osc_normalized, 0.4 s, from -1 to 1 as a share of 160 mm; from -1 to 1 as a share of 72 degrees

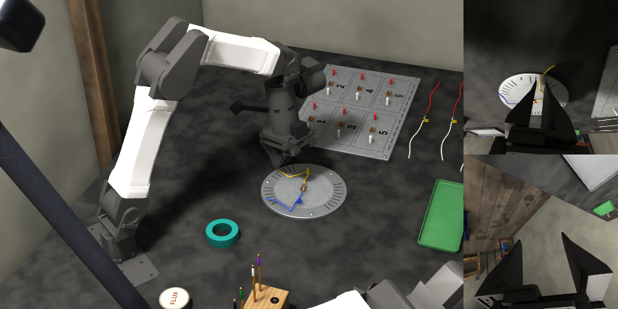R 300 -308 123, 70 4 -72, 11 98 16, 75. L 441 323 30, 3 -20 -98, 99 14 0, 16. Camera -276 -746 1017, 39 70 -60, 85 -53 -5

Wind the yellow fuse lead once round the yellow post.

[0.000, 0.000, 0.000, 0.000, 0.000, 0.000, -1.00, 0.008, -0.005, -0.057, -0.005, -0.008, -0.011, 0.57]
